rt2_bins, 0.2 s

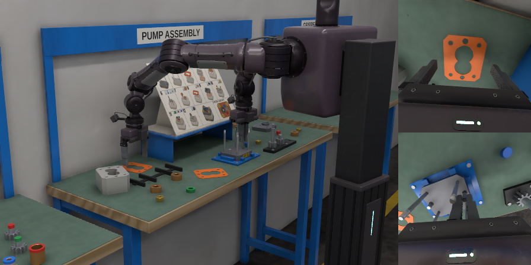R 440 -21 922, 0 0 -100, -4 -100 0, 8. L 580 401 888, 0 1 -100, 36 -93 -1, 110. Base. Camera -902 1316 1444, 75 -62 -26, -64 -77 1

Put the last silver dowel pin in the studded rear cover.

0 128 127 126 128 128 128 255 128 128 128 128 128 128 0 128 128 128
